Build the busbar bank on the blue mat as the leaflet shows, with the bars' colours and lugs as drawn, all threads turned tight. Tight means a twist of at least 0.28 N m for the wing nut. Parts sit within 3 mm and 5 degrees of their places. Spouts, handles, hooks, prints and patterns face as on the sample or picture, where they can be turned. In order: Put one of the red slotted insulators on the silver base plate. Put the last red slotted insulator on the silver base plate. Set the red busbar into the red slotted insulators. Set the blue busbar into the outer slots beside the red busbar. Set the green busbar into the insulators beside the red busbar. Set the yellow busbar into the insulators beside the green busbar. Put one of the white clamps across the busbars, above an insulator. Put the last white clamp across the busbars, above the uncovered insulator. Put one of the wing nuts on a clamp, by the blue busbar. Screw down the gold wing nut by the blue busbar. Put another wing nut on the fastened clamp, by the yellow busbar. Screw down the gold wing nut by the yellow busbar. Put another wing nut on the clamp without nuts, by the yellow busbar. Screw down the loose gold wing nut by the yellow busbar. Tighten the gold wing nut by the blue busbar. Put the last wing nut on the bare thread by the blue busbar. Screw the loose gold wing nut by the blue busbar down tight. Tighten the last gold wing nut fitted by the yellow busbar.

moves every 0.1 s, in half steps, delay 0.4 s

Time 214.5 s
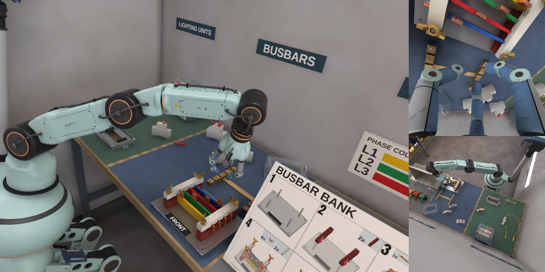C530 R526629425485597521442474578031t500477647i520511647m480512647e453585430

Rt500475499i524514499m476514499
Rt500486499
hold
hold
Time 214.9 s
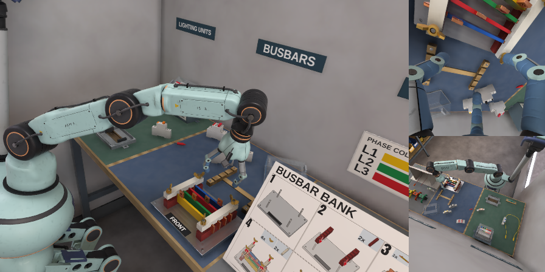C530 R526629425485597521443474578106t500437648i552530648m448530648e453585430

R498514499t500501500
R500526497t500501500
R501528498
R503524497
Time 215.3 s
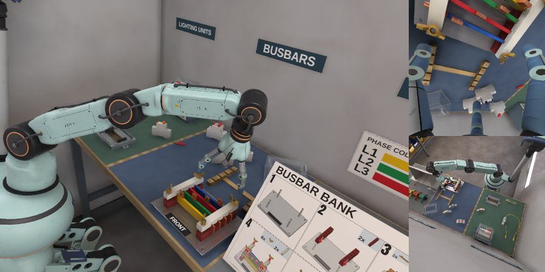C530 R526629425485597521443474578142t500417647i571541647m429541647e453585430

R504514488
R506506479
R500502474
R493500477
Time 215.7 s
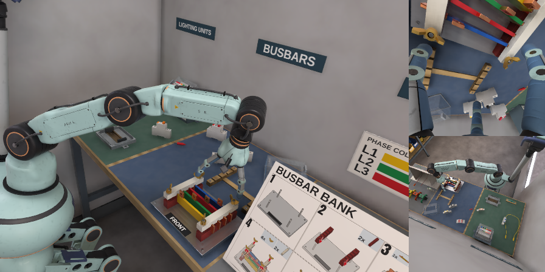C530 R526634424485597521443474578142t500418647i571541647m429541647e452584431

R485498480
R479498485
R473500491
R473500499
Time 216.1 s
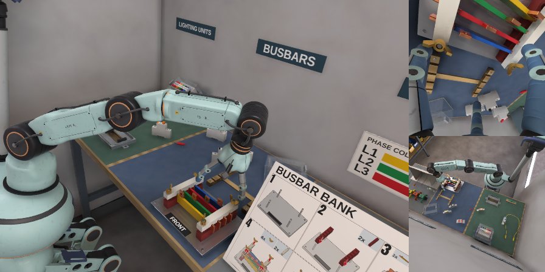C530 R527635420485597521443474578142t500418647i571541647m429541647e453586429

R474498507
R477498515
R484500520
R491500524t500503501
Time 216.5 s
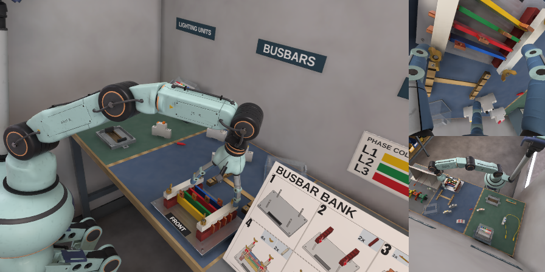C530 R522635417485597521442474577142t500417646i571541647m429541647e449579429

R501500524
R510500523t500504502
R516500521
R523500516t500504501
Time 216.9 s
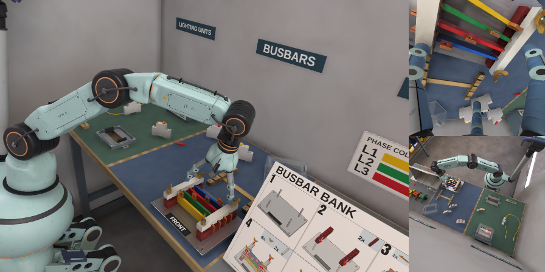C530 R518635420485597521443474578142t500416646i571541647m429541647e445571432

R525502507
R527502499
R526500493t500498499
R523502488t500497499
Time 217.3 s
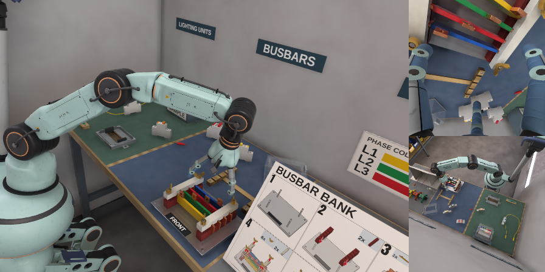C530 R520635425485597521443474578142t500419647i571541647m429541647e446572434

R515502481t500496499
R507502475t500495499
R499500473
R490500477t500496499
